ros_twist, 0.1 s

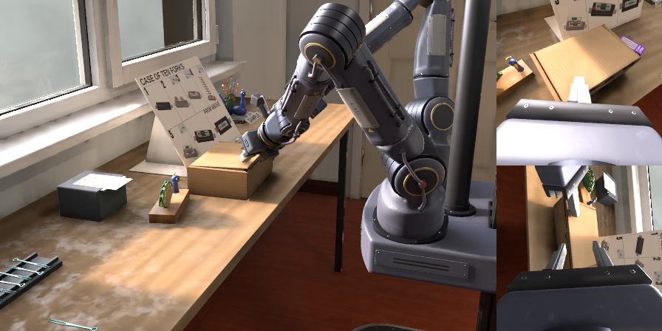R 424 -48 161, 58 52 -62, 72 2 69, 52. L 474 63 95, 66 -43 -61, -55 -84 0, 0. Base. Camera -42 1397 553, 34 -89 -32, -94 -35 -1

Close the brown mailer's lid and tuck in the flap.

right_twist: {linear: {x: 0.000, y: 0.000, z: 0.000}, angular: {x: 0.00, y: 0.00, z: 0.00}}
right_gripper: {position: 0.052}
left_twist: {linear: {x: 0.005, y: 0.005, z: -0.021}, angular: {x: 0.00, y: 0.00, z: 0.00}}
left_gripper: {position: 0.000}
cmd_vel: {linear: {x: 0.000, y: 0.000}, angular: {z: 0.00}}
